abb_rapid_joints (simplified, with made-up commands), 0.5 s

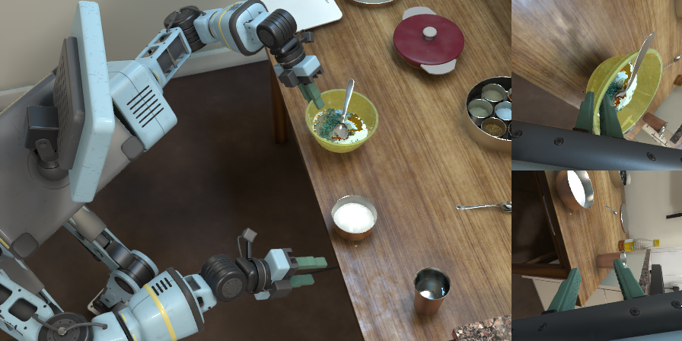R joints 131 2 -91 72 -108 29 -66, 660 206 127, 46 77 -45, 24 38 89, 50. L joints -17 63 83 118 87 -84 -89, 385 582 104, 57 -1 -82, 82 -1 57, 10. Torso joints 217. Camera 1145 -489 1651, -39 44 -81, 77 63 -4
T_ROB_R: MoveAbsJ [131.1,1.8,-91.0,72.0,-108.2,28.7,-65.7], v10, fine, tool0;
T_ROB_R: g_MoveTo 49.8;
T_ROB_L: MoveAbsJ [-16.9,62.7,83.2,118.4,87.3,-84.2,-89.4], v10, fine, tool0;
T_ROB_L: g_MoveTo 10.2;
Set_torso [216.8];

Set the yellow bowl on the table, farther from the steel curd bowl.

T_ROB_L: MoveAbsJ [-16.5,52.6,83.6,112.8,88.3,-85.0,-105.2], v200, fine, tool0;
T_ROB_L: g_MoveTo 6.5;
